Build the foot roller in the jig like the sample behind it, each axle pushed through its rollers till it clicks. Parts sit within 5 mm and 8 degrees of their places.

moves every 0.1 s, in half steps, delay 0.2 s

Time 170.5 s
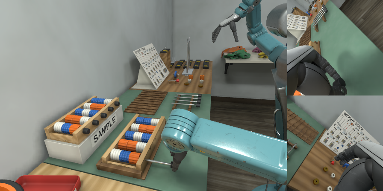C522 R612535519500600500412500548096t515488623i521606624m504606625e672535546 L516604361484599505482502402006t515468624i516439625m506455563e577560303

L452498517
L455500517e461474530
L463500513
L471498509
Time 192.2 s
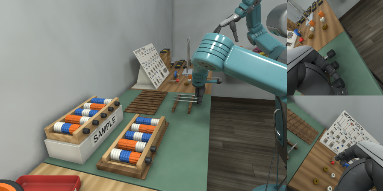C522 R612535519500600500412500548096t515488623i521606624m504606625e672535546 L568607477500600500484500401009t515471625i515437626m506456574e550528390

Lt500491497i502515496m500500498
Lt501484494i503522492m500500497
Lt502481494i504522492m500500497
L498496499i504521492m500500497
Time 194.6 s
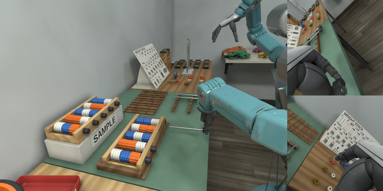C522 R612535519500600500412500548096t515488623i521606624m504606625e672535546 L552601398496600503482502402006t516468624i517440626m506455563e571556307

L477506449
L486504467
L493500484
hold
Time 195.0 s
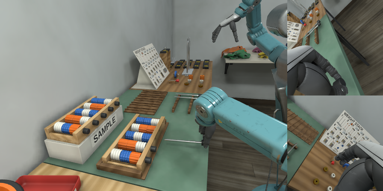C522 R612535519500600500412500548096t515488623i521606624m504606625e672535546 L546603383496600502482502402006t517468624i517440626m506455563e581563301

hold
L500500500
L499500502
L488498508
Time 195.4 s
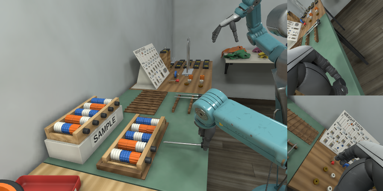C522 R612535519500600500412500548096t515488623i521606624m504606625e672535546 L545603381496600502482501402006t517468624i517440626m506455563e582564301

L477496515
L473498516
L474498515
L474500512
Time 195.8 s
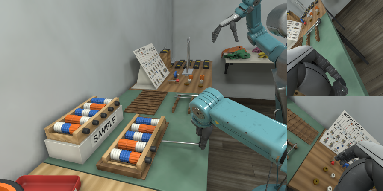C522 R612535519500600500412500548096t515488623i521606624m504606625e672535546 L543602383496600502482501402006t517468624i517440626m506455563e579562302

L477500509
L486500504
hold
hold
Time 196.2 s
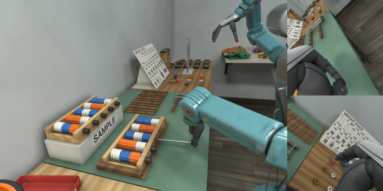C522 R612535519500600500412500548096t515488623i521606624m504606625e672535546 L537603385496600501482501402006t517468624i517440626m506455563e574558305

L496502502502500504500
L490504502504502508500
L489504501502502510500
L489504501502502510500
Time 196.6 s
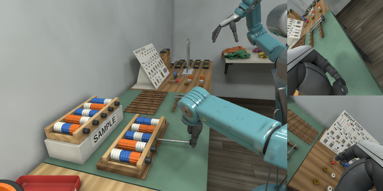C522 R612535519500600500412500548096t515488623i521606624m504606625e672535546 L536603386495600502482501402006t517468624i517440626m506455563e574558305

L487504502504502511500
L483504504504500511500
L472504508502500507500
L460502513
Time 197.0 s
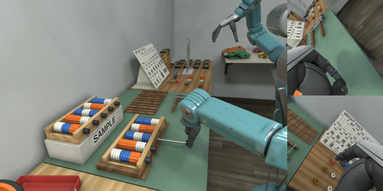C522 R612535519500600500412500548096t515488623i521606624m504606625e672535546 L534603386488599504480502402006t517468624i517440626m506455563e574559305

L455500517
L452500517
L450498518500500503500e464474530
L449500520e466472531
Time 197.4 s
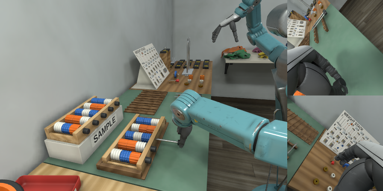C522 R612535519500600500412500548096t515488623i521606624m504606625e672535546 L526604389485599505480502402006t517468624i517440626m506455563e570556308

L450500518e469476534
L453500515e470482532
L463498513
L470500511
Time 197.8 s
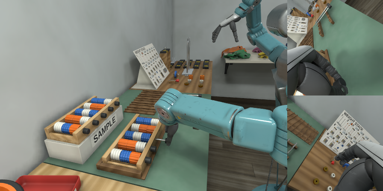C522 R612535519500600500412500548096t515488623i521606624m504606625e672535546 L516604392484599505479502402006t517468624i517440626m506455563e562550315

L474500509
L478498507
L486498504
hold
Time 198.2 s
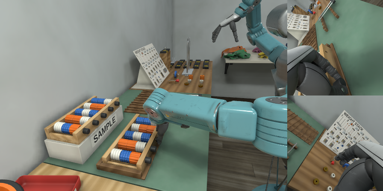C522 R612535519500600500412500548096t515488623i521606624m504606625e672535546 L508604395484599505479502402006t518468624i517440626m506455563e558548321

hold
hold
L490500502
L482500506t501470488i504530485m500500501
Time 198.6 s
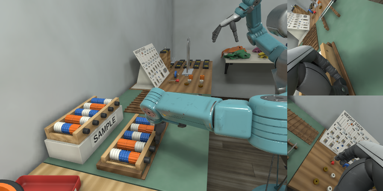C522 R612535518500600500412500548096t515488623i521606624m504606625e672535546 L506604396484599505479502402006t518468624i518440626m506455563e557548322

L478498507t503459478i507541475
L472498508t502458477i507541474
L467498508t502457477i508541474m500500499
L463498510
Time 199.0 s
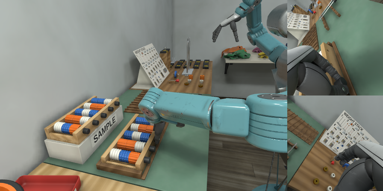C522 R613534518500600500412500548096t515488623i521606624m504606625e672535546 L506604396485599505479502402006t520469624i517441625m506455563e556548324

hold
L467500508
L479500503
L493500499
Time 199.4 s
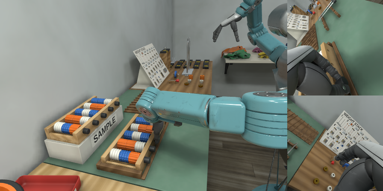C522 R613534518500600500412500548096t515488623i521606624m504606625e672535546 L505604396487599504477501403006t522469624i518441625m506455563e554548326

L504500495
L511500493
L510500495
hold
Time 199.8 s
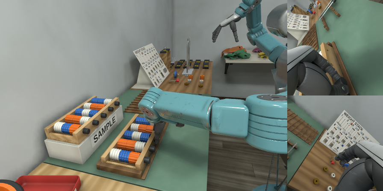C522 R612535519500600500412500548096t515488623i521606624m504606625e672535546 L506604396484599505478501402005t519468624i517441625m506455563e556548323

hold
L504498498
Lt504467484i507534482
Lt501488497i502512496
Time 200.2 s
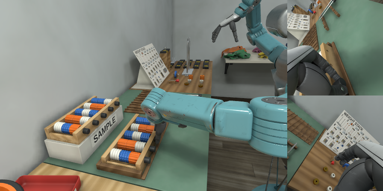C522 R612535519500600500412500548096t515488623i521606624m504606625e672535546 L506604396483598505479502402005t517468624i516440625m506455562e557549321

Lt500501500i500499500
L504500498t500501500i500499500
Lt500502500i500499500
Lt501502499i500499499
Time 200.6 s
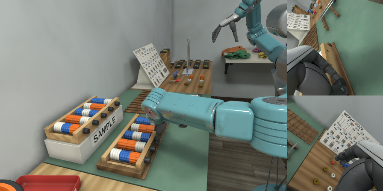C522 R612535519500600500412500548096t515488623i521606624m504606625e672535546 L507604395484598505479502402006t517469624i515439626m506455562e557549321

Lt500505499i500496499m500500502
Lt499507500i500491499
Li500493500m500501507
Lt499503500m500500506
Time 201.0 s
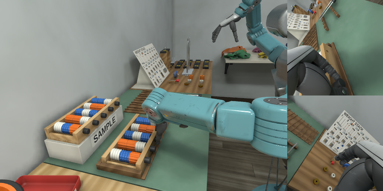C522 R612535519500600500412500548096t515488623i521606624m504606625e672535546 L507604395484598505480502402011t517472624i515436625m506455563e557549321

L500496500t499500500m500500506
L503478500m500500505e500488500
L509462505501500498500m500501504e503482500
L527464533500500497500
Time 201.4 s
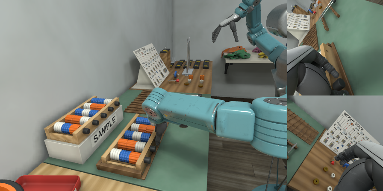C522 R612535519500600500412500548096t515488623i521606624m504606625e672535546 L507604395484599505480502402020t516477624i515429625m506456570e557549321

L545478562498500496500
L555490581498498496500m500500501
L558496586498498496500e483472535
L559500584498500496500e479468543
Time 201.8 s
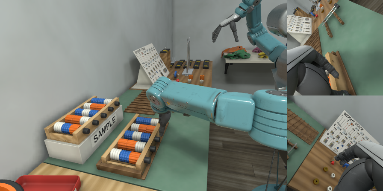C522 R612535518500600500412500548096t515488623i521606624m504606625e672535546 L513597402485599505480502402019t516477624i515429625m506457573e557545323

L559500584500500494500e478472547
L558502586e479468556
L560502587501498496500
L558502586498498496500
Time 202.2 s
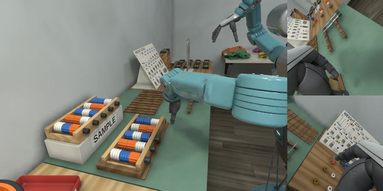C522 R612535519500600500412500548096t515488623i521606624m504606625e672534546 L524597418488599503481501402019t516477624i515429625m506457574e552539332

L558500586498500496500
L559500584500500494500e490466580
L559502584e496464585
L558502586501498496500e500468589
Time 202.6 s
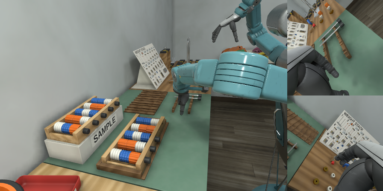C522 R612535519500600500412500548096t515488623i521606624m504606625e672534546 L538597439491600502481500402019t516477624i515429625m506457574e548532347

L558500586501498496500e505474593
L559500584498500496500e509480591
L558500586498500496500e515484594
L558502586501500496500e522486595
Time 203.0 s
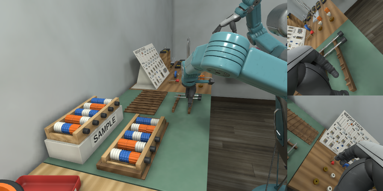C522 R612534518500600500412500548096t515488623i521606624m504606625e672534546 L551598458495600501483501402019t516477624i515429625m506457574e548525367

L558502583501500496500
L551500572500498497500e516510574
L542500562500498497500e515512560
L531500547
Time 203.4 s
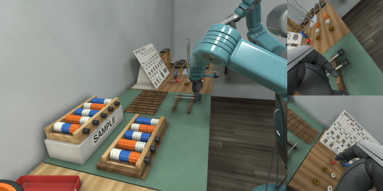C522 R612535519500600500412500548096t515488623i521606624m504606625e672535546 L564598476498600500482500402019t516477624i515429625m506457574e552522387

L523500532501500498500
L510500516
hold
hold
